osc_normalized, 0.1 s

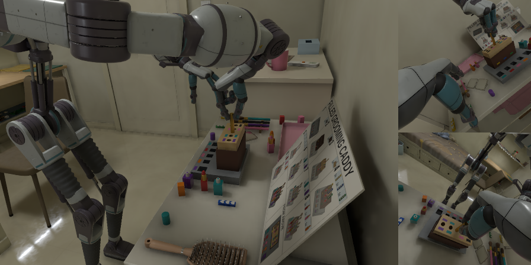R 687 -4 194, 4 2 -100, -100 8 -4, 0, tips 22 43 153, 24 70 155, 9 56 79. L 531 247 157, 22 -4 -97, -96 18 -23, 119, tips 22 14 152, 30 -130 154, 6 -130 154. Base. Camera 864 -794 528, -31 84 -44, 95 31 -7

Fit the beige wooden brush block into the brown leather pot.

[0.001, -0.002, -0.051, -0.008, -0.004, 0.015, 1.00, 0.000, 0.000, 0.000, 0.000, 0.000, 0.000, 0.000, 0.000, 0.000, 0.000, 0.000, 0.000, 0.000, 0.000, 0.000, -1.00, 0.000, 0.000, 0.000, 0.000, 0.000, 0.000, 0.000, 0.000, 0.000, 0.000, 0.000, 0.000]
